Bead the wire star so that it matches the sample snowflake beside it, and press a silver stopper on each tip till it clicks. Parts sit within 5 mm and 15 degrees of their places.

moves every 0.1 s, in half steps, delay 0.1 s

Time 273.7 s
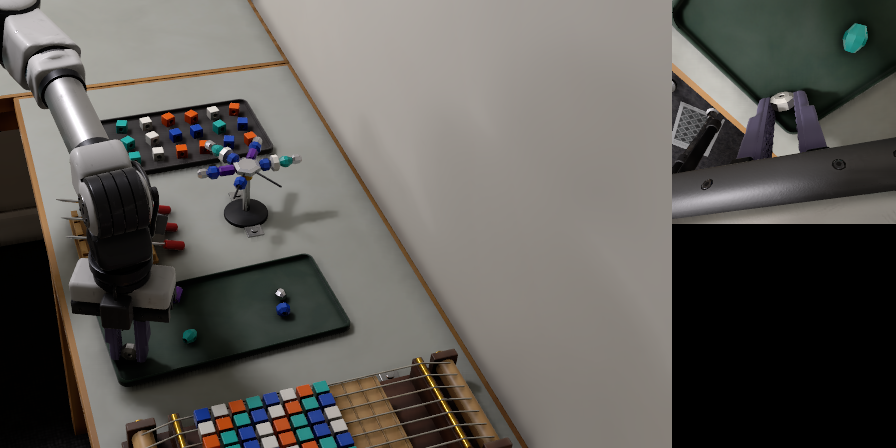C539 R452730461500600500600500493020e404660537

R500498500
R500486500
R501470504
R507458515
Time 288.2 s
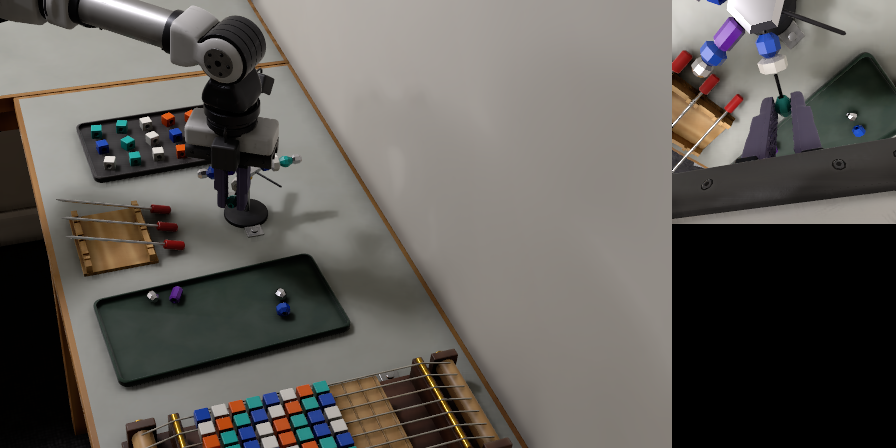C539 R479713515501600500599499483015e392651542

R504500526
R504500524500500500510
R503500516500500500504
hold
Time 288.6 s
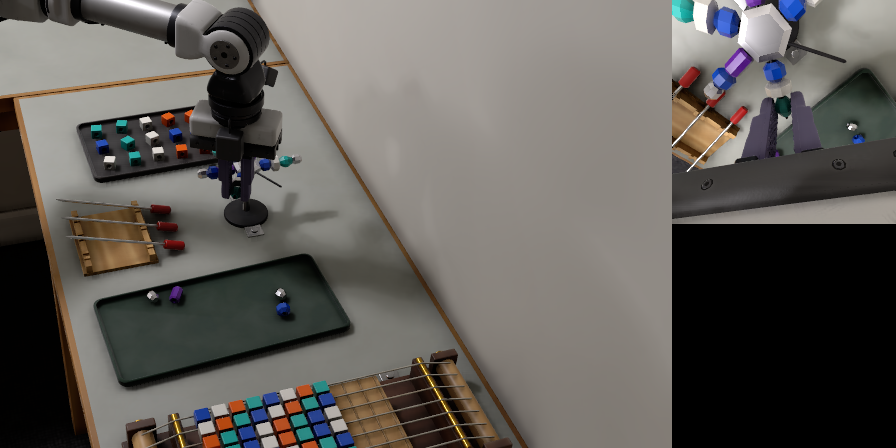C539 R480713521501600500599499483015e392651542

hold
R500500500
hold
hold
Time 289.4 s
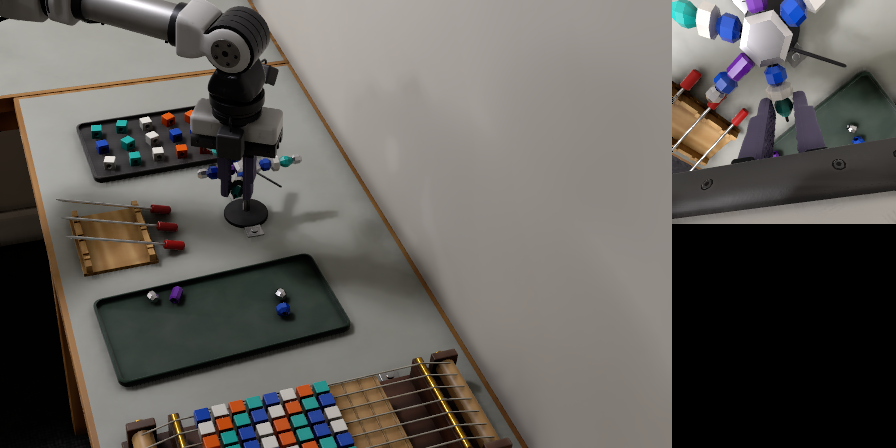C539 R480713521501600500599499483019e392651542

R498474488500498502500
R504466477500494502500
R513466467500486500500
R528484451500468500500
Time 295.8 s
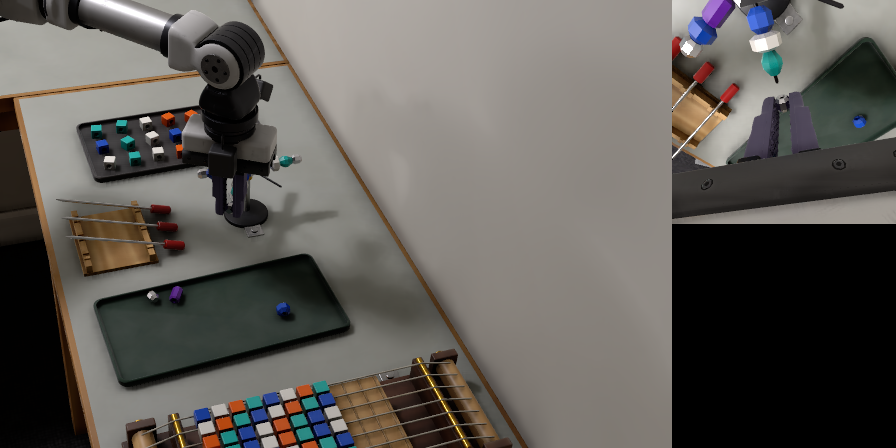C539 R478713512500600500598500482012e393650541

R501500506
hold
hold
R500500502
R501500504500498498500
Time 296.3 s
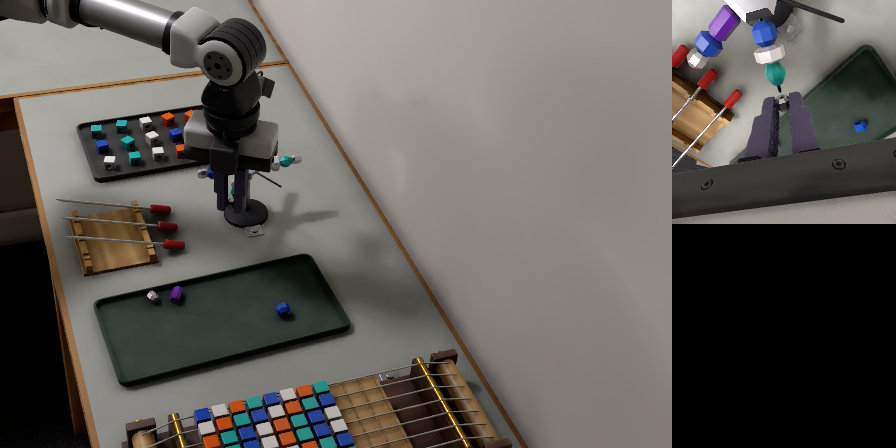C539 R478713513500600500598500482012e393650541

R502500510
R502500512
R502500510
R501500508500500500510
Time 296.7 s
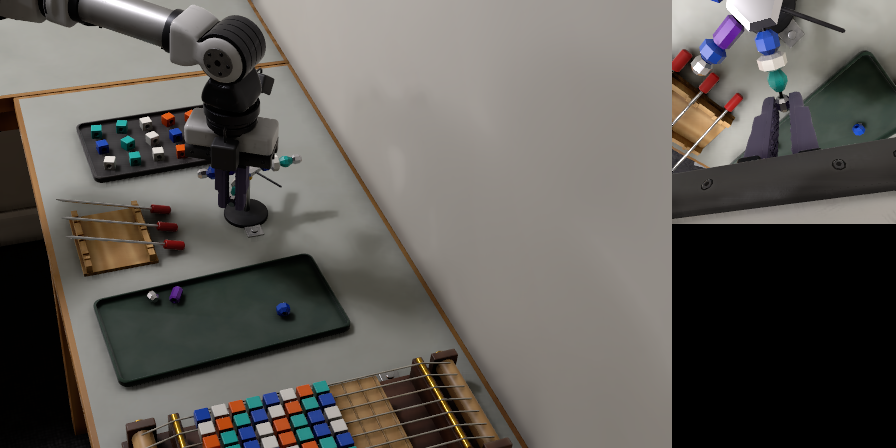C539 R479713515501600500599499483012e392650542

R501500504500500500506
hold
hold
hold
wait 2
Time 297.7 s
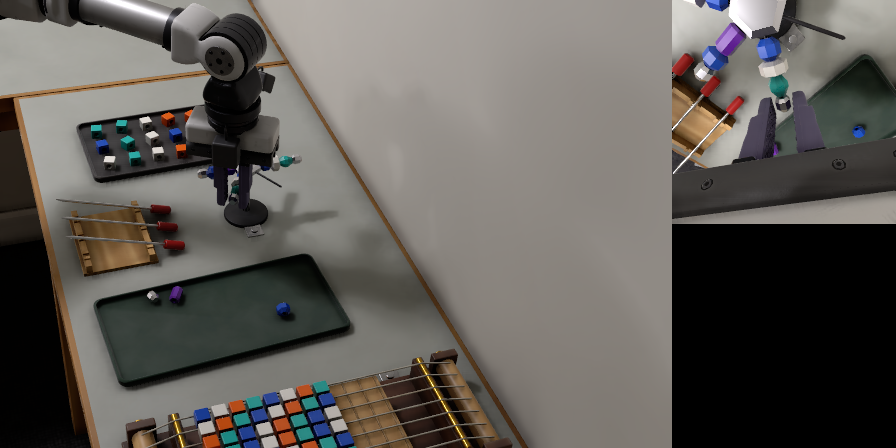C539 R479713516501600500599499483018e392650542

R499500480
R497500482
R498500490
R499500496
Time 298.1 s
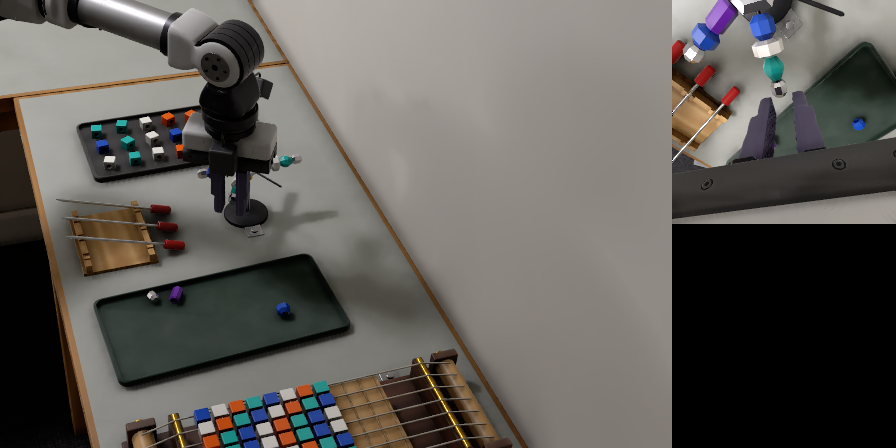C539 R478713512501600500599499483018e392650542

hold
R500500500500500500482
hold
hold
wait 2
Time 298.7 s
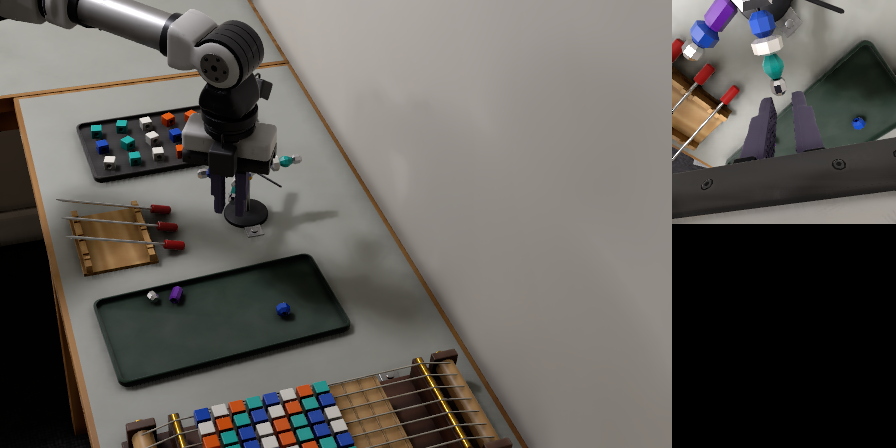C539 R478713512501600500599499483010e393650542

hold
hold
R501500504
R501500508
R502500514
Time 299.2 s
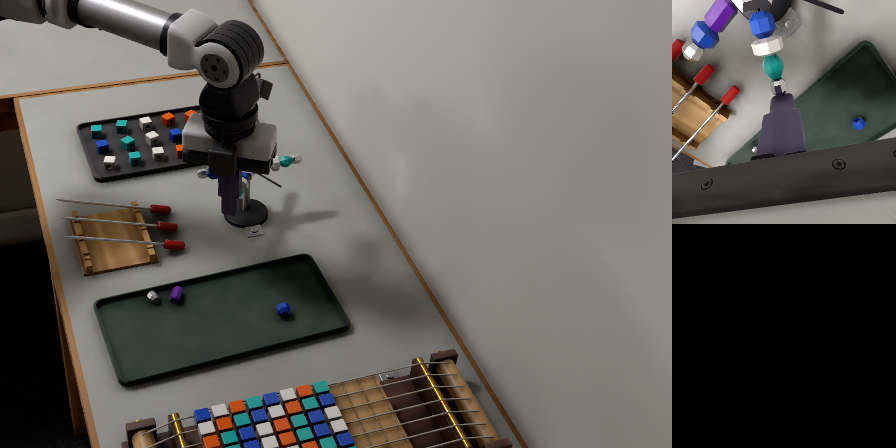C539 R478713512501600500599499483000e392650542

R503500518
R504500524
R505500528
R505500528
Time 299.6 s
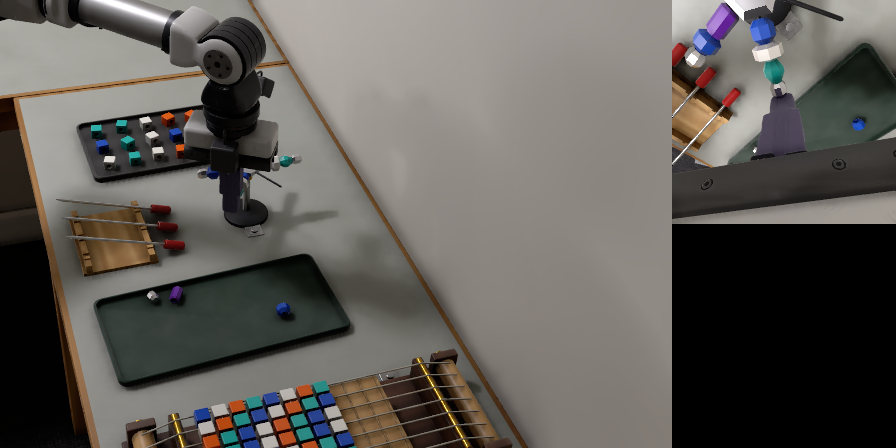C539 R478713513500600498598500482000e392650541

hold
R503502518506498499500
R501502508
R500502502
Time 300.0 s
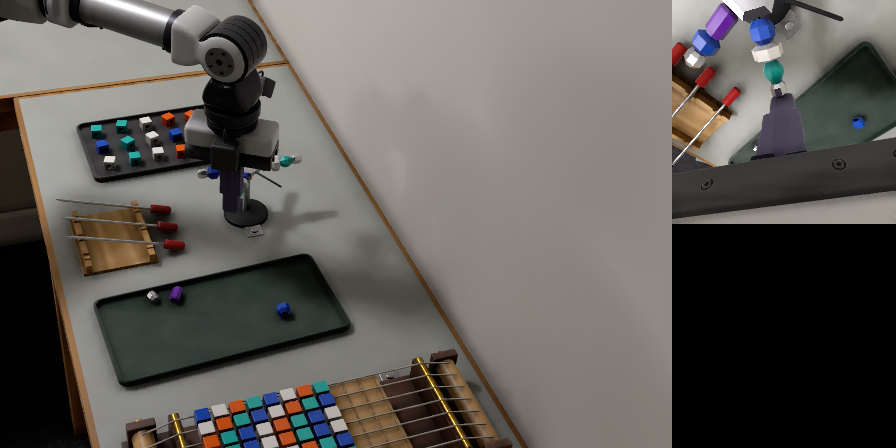C539 R478713513500600497598500482000e393650541

R500500498504498499518
R498500498
R500500498502500500500
R500500500
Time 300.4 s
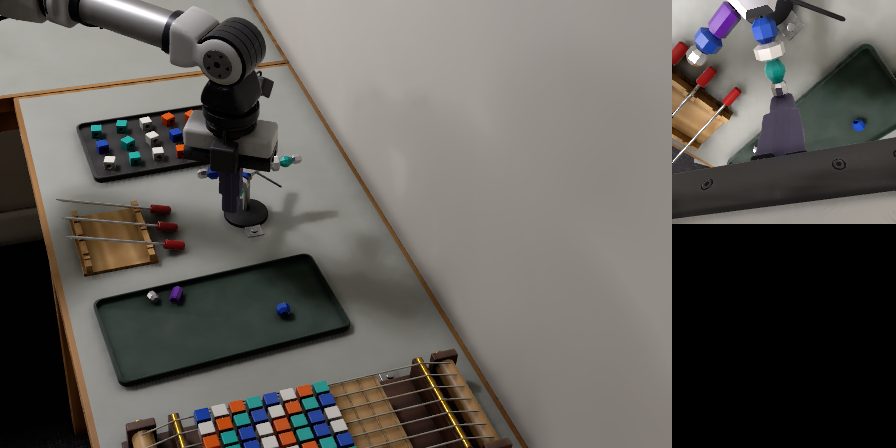C539 R478713513500600499599500483000e393650542

hold
hold
hold
R502500510
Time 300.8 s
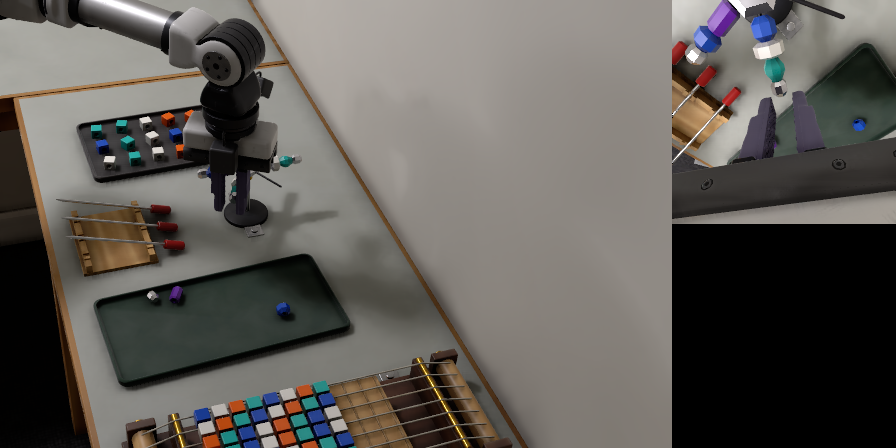C539 R478713512500600500599500483018e393649542

R503500518
R503500518
R502500512
R501500506
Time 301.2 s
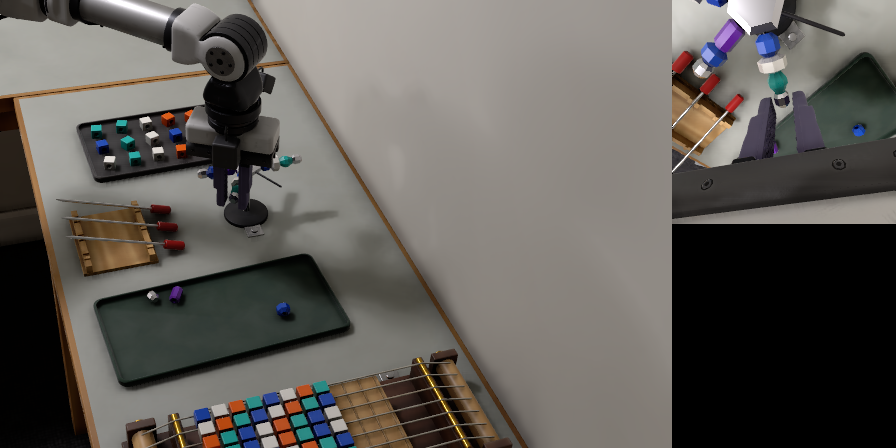C539 R479713516500600500599500483018e392649542

hold
R500500500500500500482
hold
hold
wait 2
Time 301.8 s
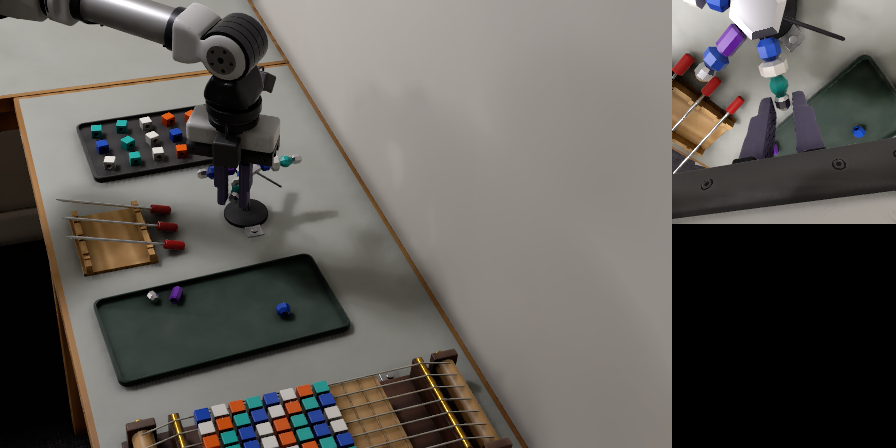C539 R479713516500600500599500483013e392649542

hold
hold
R500500498
R499500496
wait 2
R499500496500500500510
R499500496500500500507
hold
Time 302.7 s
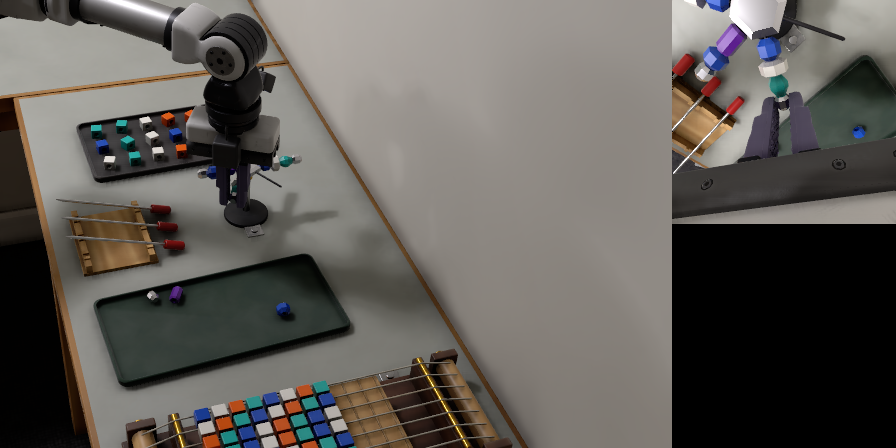C539 R479713516500600500599500483012e392649542

hold
R499494496
R498480490
R495472483
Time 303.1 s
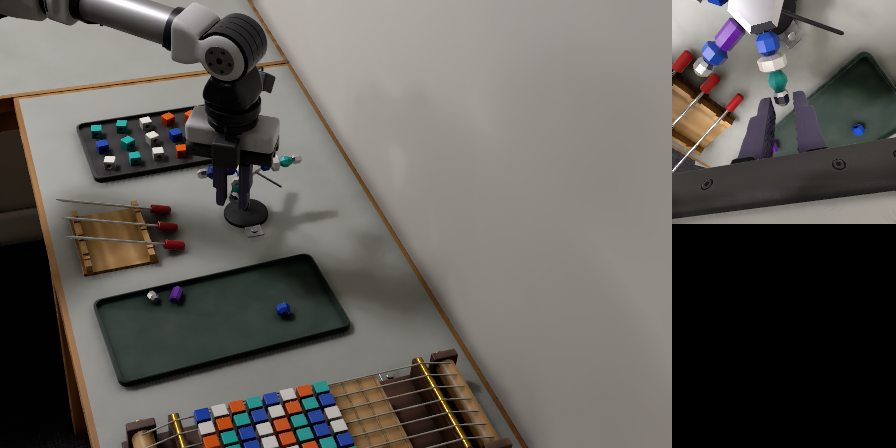C539 R479712515500600500599500483019e392649542

R491474473
R481494461
R469522446
R459542436500498500500
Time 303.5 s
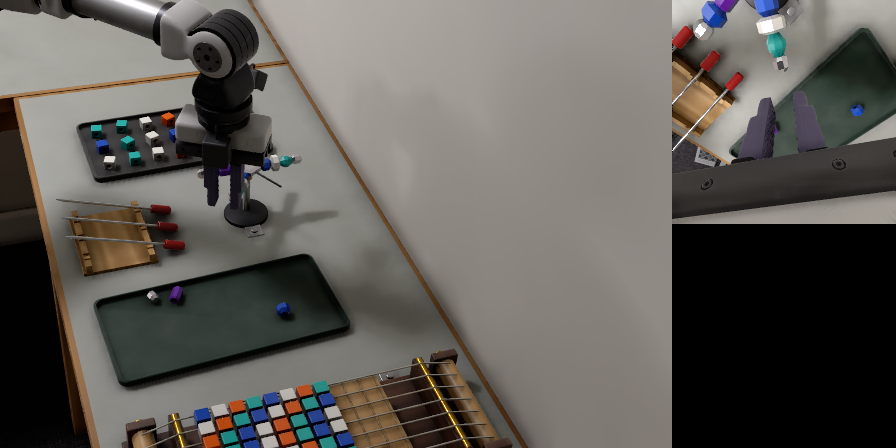C539 R475709508500600500599500483019e392647542

R456548430e492530503
R458550432498498500500e494530503
R464548441e500526502
R473540458
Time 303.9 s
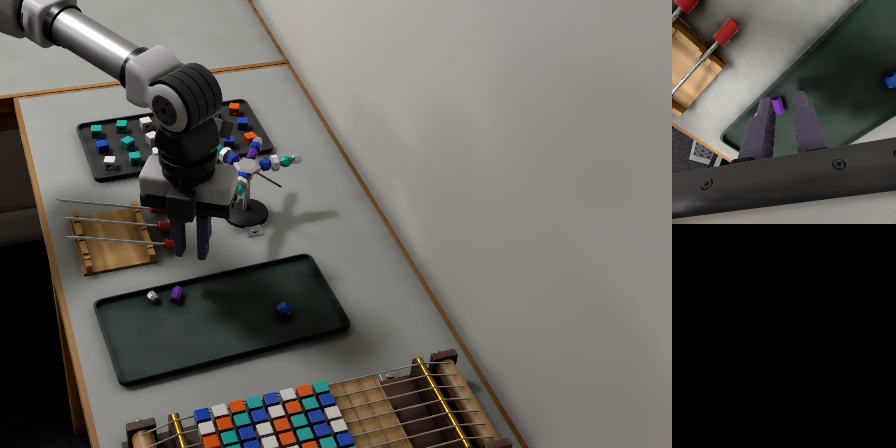C539 R466719493501600500599499485019e390652542

R486528474
R494518487
R497508496
hold
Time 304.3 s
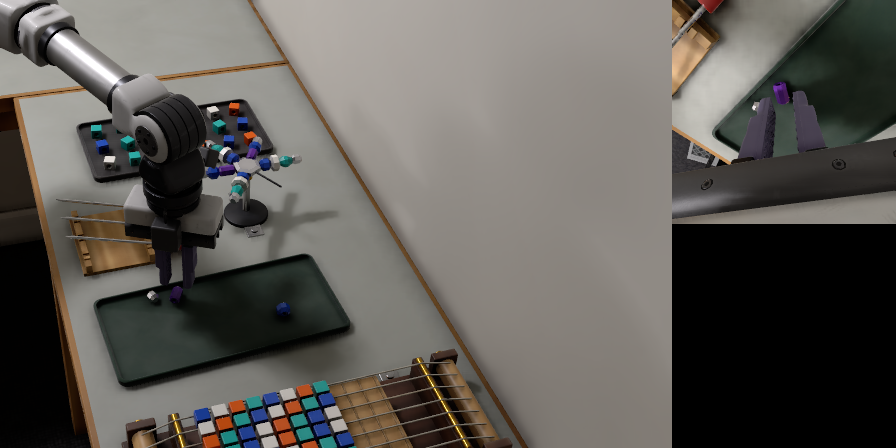C539 R463725488500600500599500485019e391655542

R500500500
hold
R500506500500498500500
R500518500
R500526500502498502500
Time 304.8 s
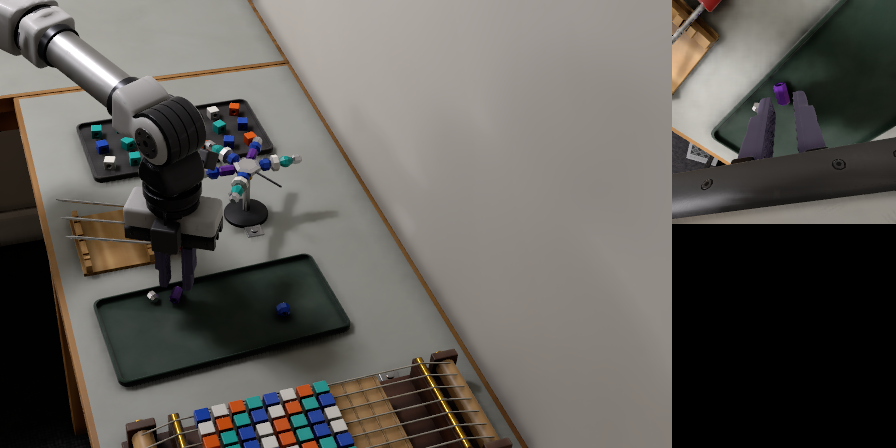C539 R463726488500600500599500485019e391655542

R502526500
R500520500
R500512502
R500506502
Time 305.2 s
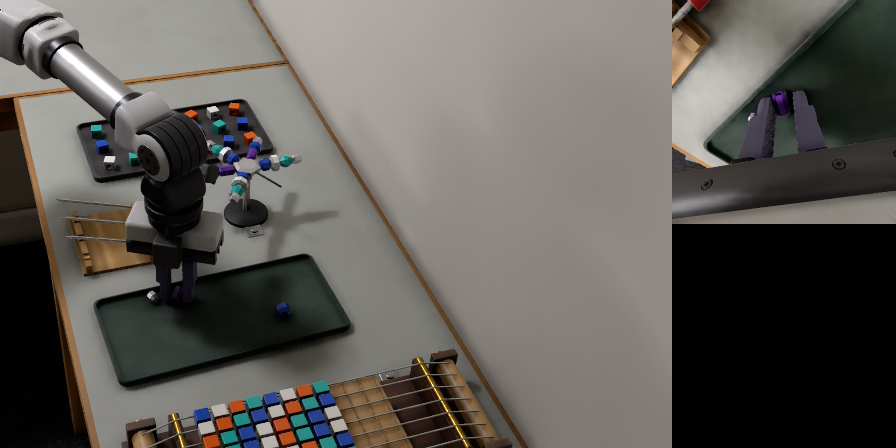C539 R463731488499600501599501486019e392658542

hold
hold
R500500500500500500481
hold
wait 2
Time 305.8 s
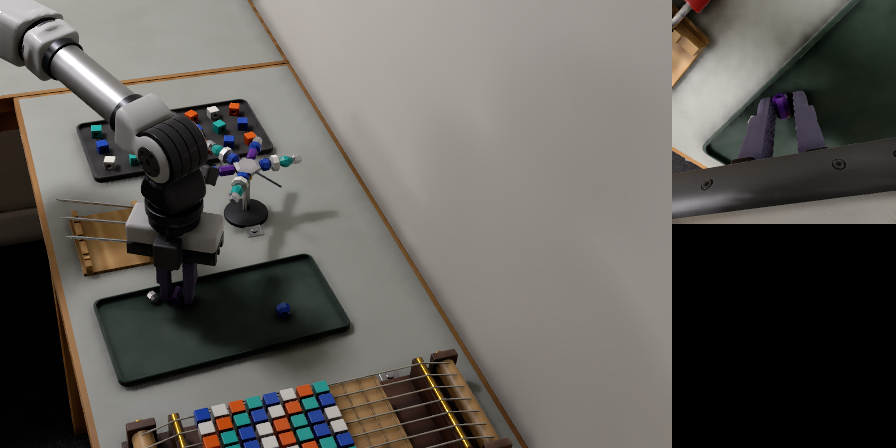C539 R463731489500600501599500486019e392658542

hold
hold
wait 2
R500484500500500498500
R502466500500498498500
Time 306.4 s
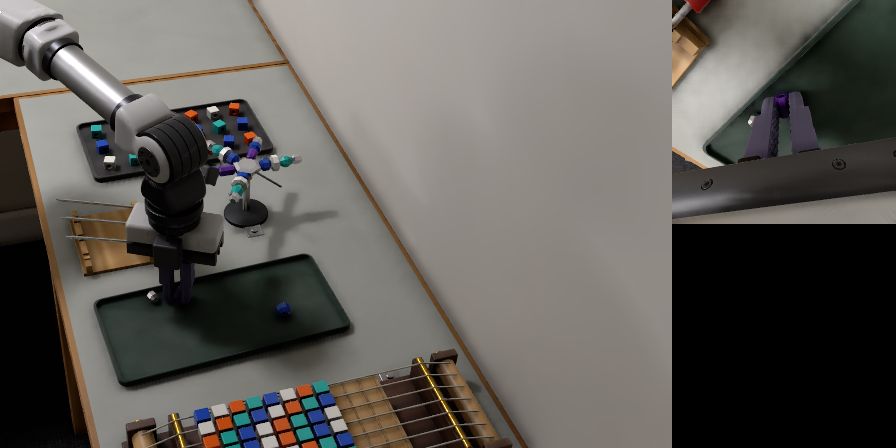C539 R463731489500600501599500486012e392658542

R510444511500492500500
R522430523500484500500
R541432542498466500500
R556440558498448500500
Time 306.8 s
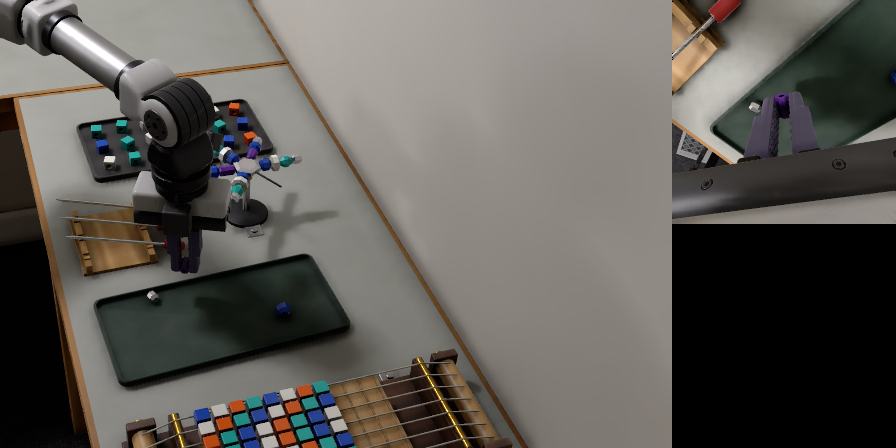C539 R468716494500600500600500500012e392651542

R565448564500438500500
R568456566500434500500
R570468567500434500500
R571478571502436500500
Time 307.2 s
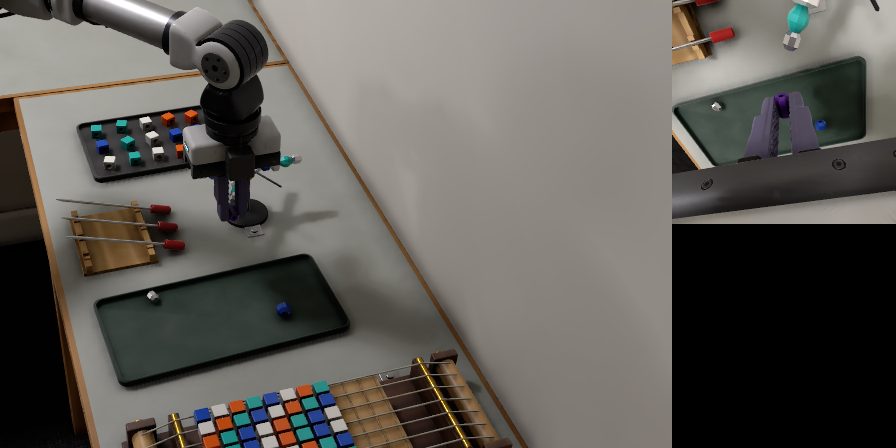C539 R481707506500600499591500541012e396647540

R568490570502442500500
R563502563500452498500e542508483
R546518545500470498500e529522489
R527532526502484498500e521520492
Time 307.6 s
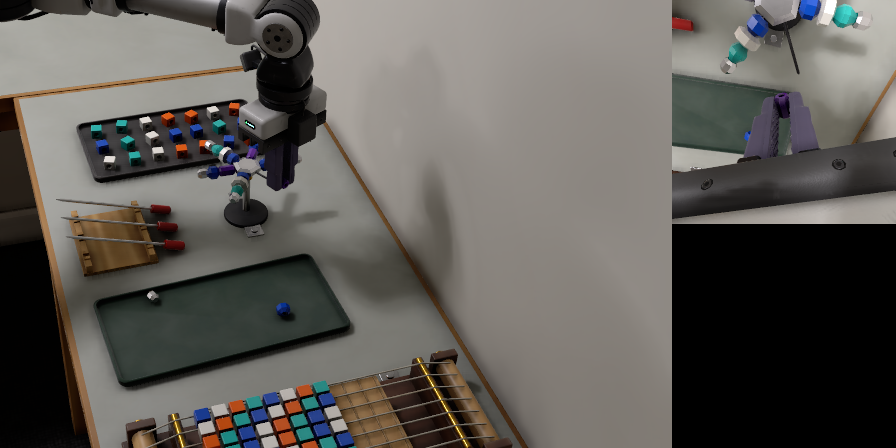C539 R495706520500600499568501574012e406646536

R512534510e510512496
R503530504e504514499
R500514500e500508502
hold
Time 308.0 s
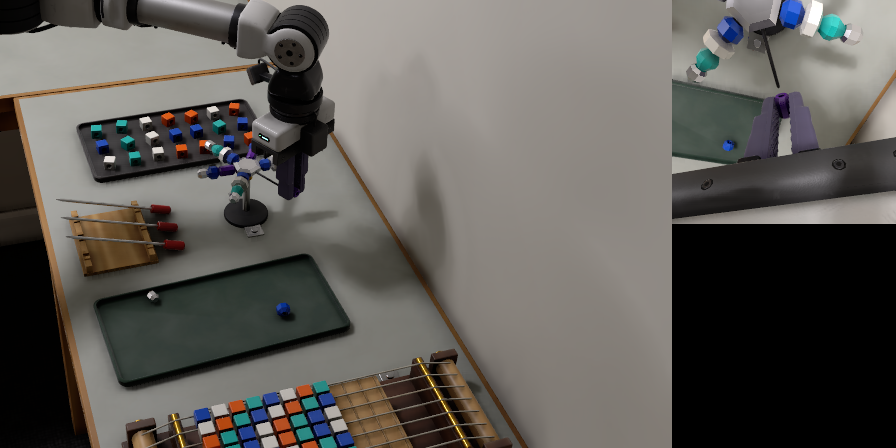C539 R498713522501600500564499577012e408649535

hold
hold
R496500503500500502500
R493500505501498504500
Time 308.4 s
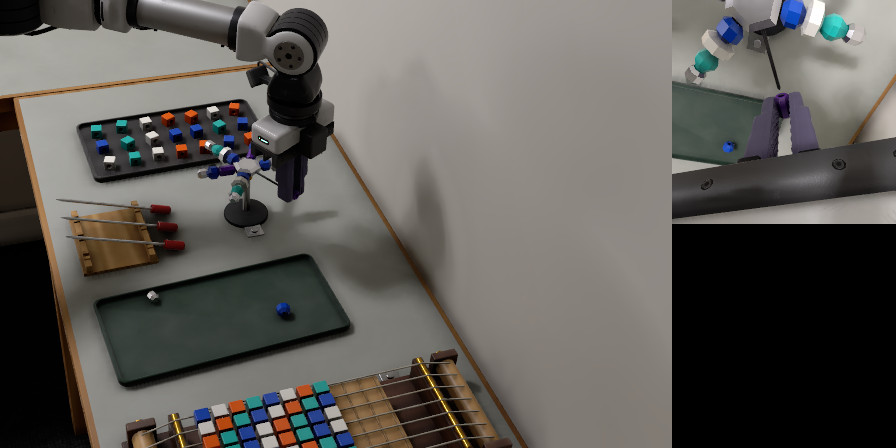C539 R498713522501600500564499576012e408650535

R491500508
R491500508
R486500512
R480500515
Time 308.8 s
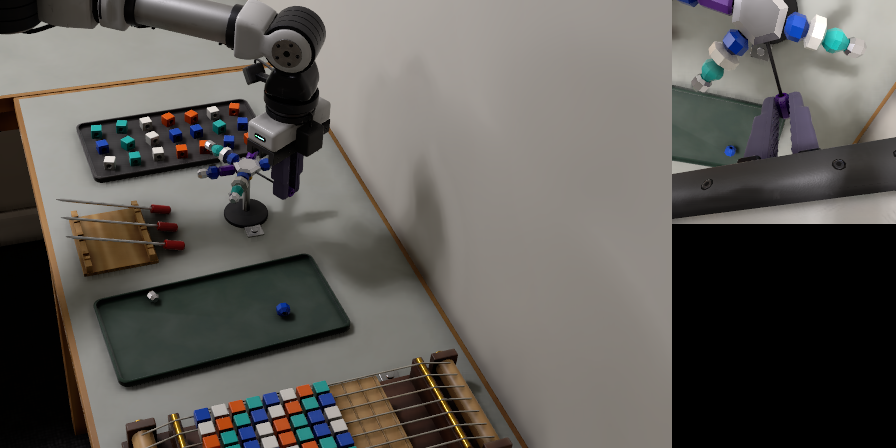C539 R495713524499600501564500577012e406650536

R477500518
R475500520
R477500520
R480500515500500500510
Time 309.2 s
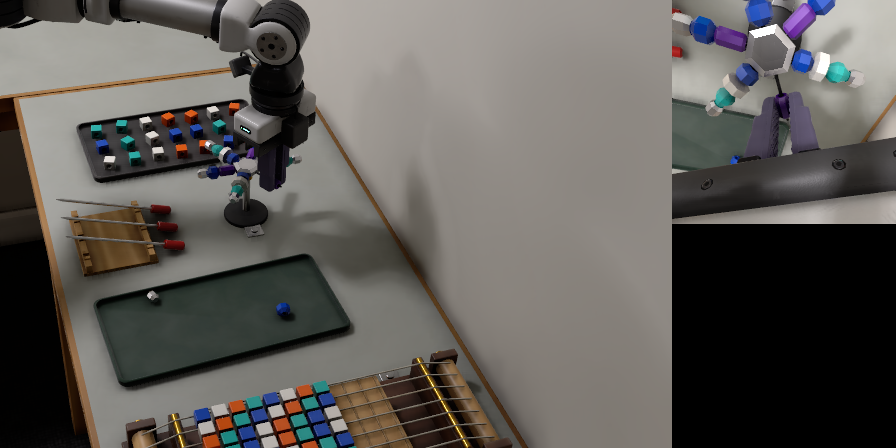C539 R491713528499600501564500577012e402650538

R487500510500500500506
hold
hold
R500500500
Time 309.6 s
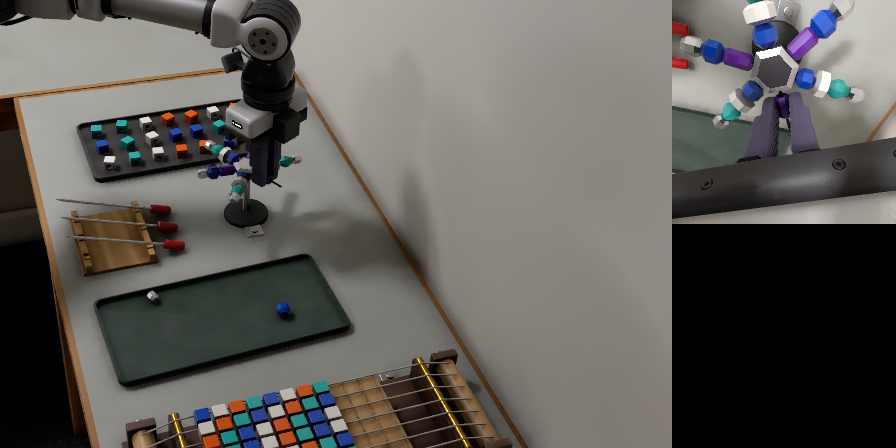C539 R488713529499600501564500577018e399649539

hold
hold
hold
hold
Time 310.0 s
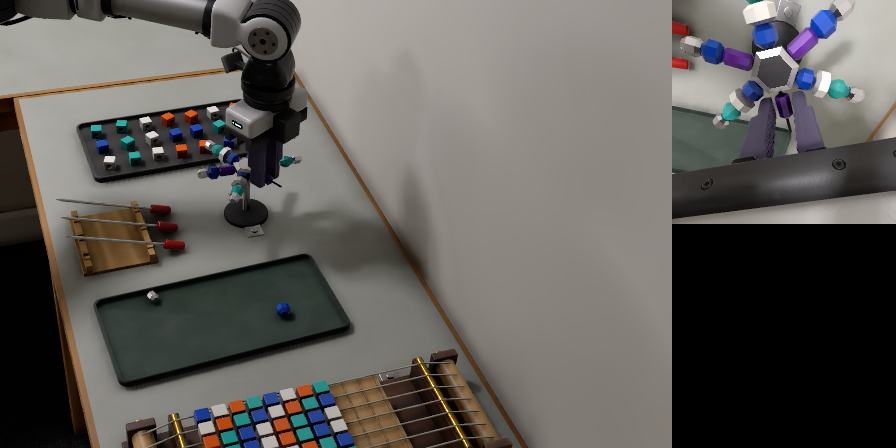C539 R488713529499600501564500577018e399649539

R500498500
R504486497
R509472490
R514466473500504500500
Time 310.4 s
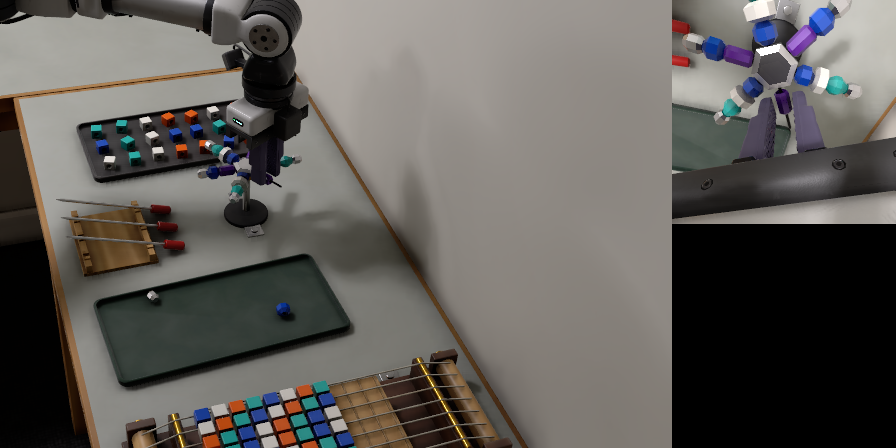C539 R489711529499600500564500577018e400649539

R515470455500510500505
R517486428500522500500
R517502408500532500500
R518520398500540500500
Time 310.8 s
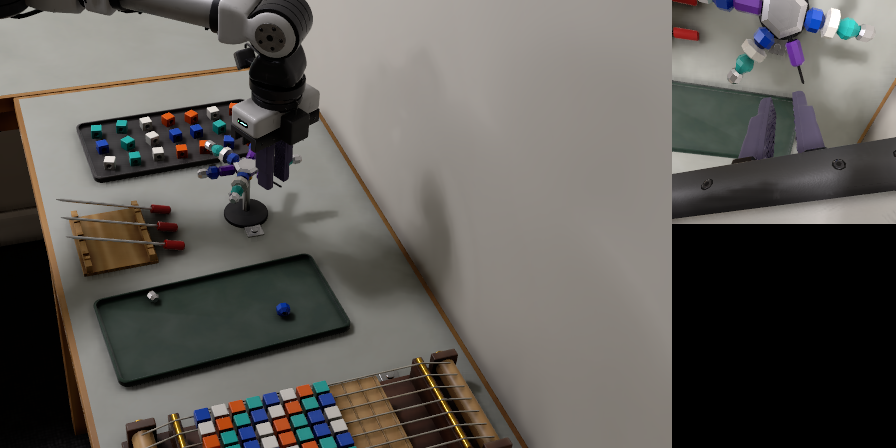C539 R492706517499600501573500569023e404646537

R518534400500542500500
R517546404498542500500
R514554411498542500500
R512556425500536498500
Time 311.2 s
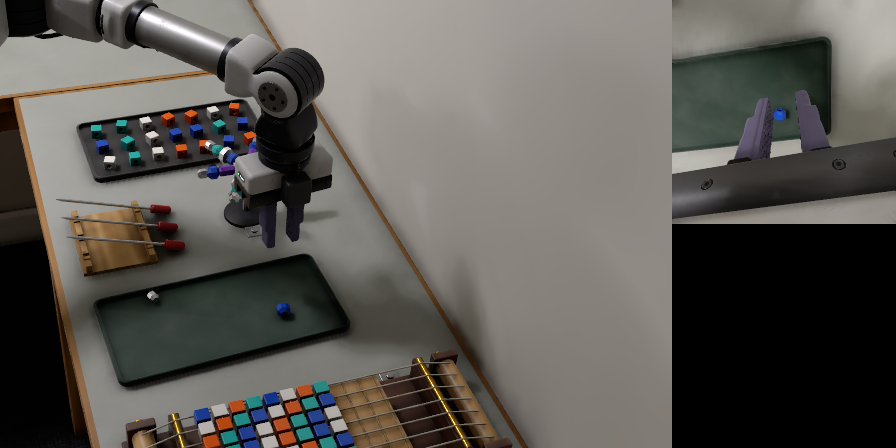C539 R495714495499600500590500543023e413649533

R510552438500526498500
R507538458498518500500
R504526477498510500500e511520492
Re502516498
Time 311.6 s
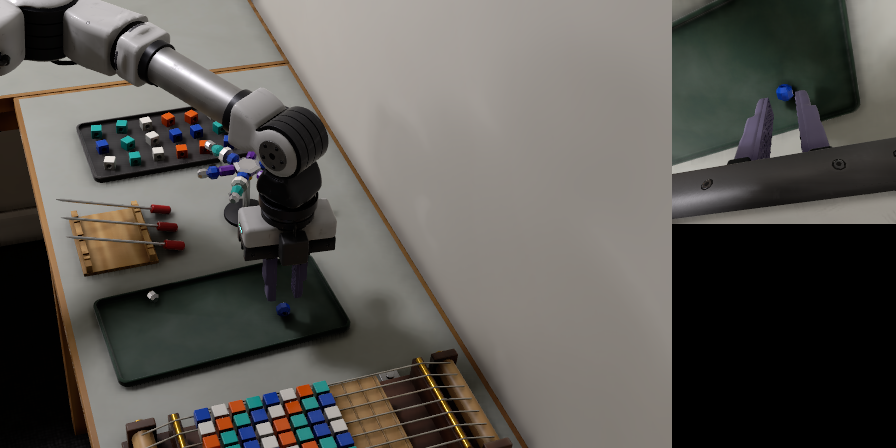C539 R497724484499600500597501526023e419654529

R500502498
R500500500500500500500
hold
R500502502e502506500
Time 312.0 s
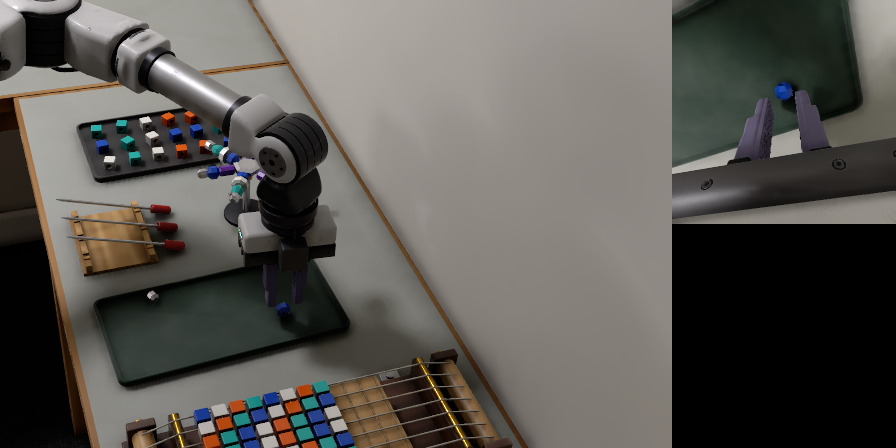C539 R497725483500600500597500525023e420656528

R500512502e500514500
R500522502
R500526500502500500500
R498526500
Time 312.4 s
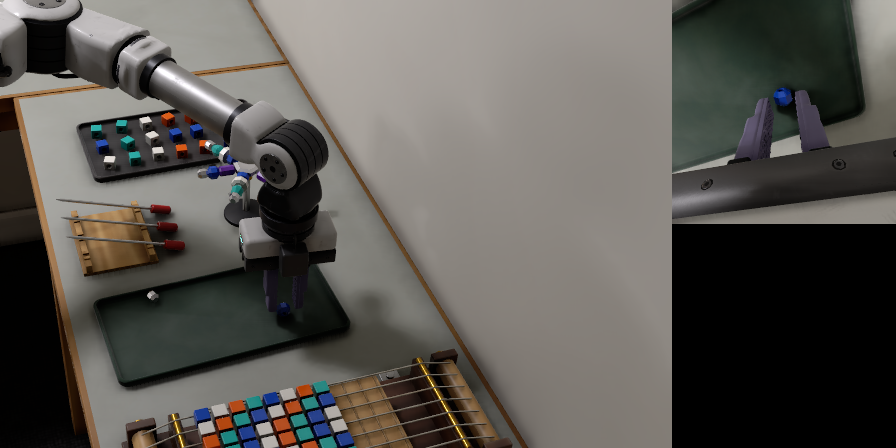C539 R497728483500600500597500525023e420658528

R500516500
R500508500
R500504500
hold
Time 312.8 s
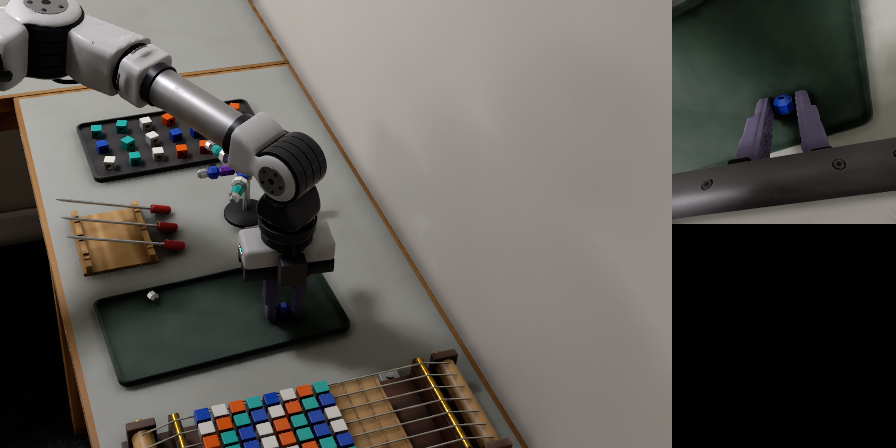C539 R497731483500600501597500525023e420660528

R500500500500500500477
R500500500
hold
hold
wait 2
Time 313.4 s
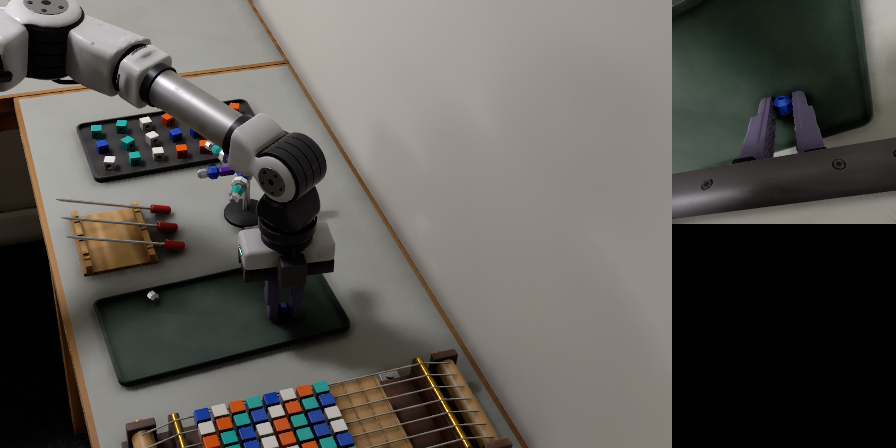C539 R497731483500600501597500525016e420660528

hold
hold
R500484500
R500464502500498500500
R503448516500494500500
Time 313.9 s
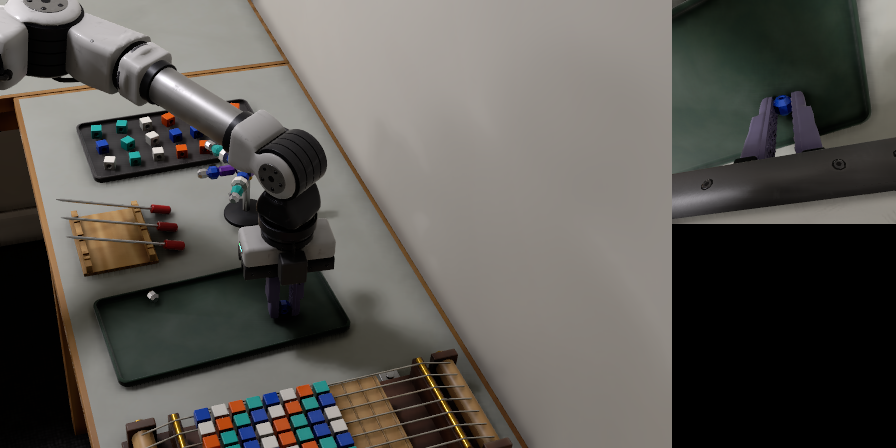C539 R497729483500600501597500525016e420660528

R506442537498486500500
R509454569498466500500
R516468595500446500500
R518474607500438500500
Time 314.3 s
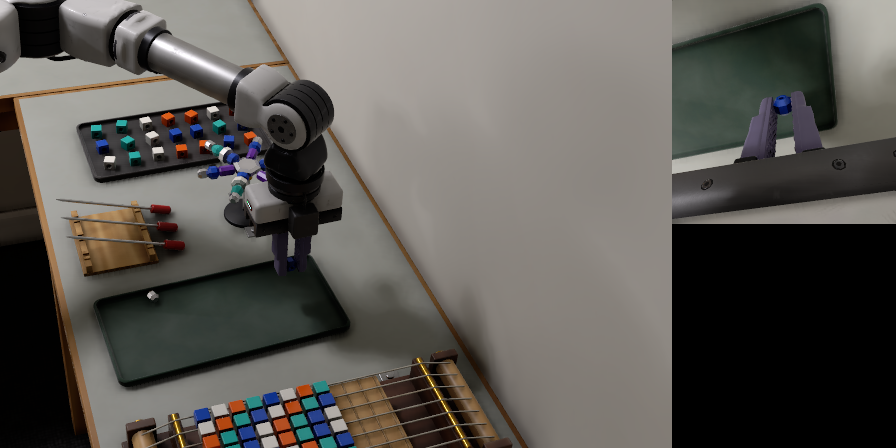C539 R500718497500600500588500548016e416653531

R516476607500440500500
R500482595500454500500
R485488580500470500500
R479492554
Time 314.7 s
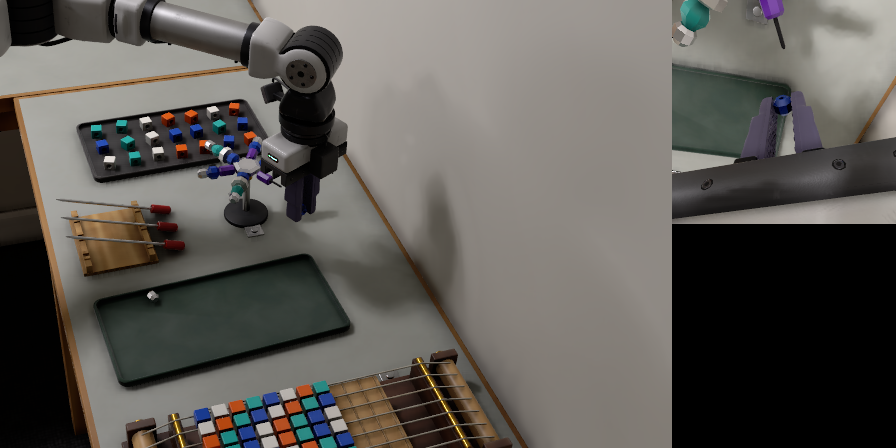C539 R501714516500600499567501574016e413652533

R479496532502496500500
R488500512
hold
hold
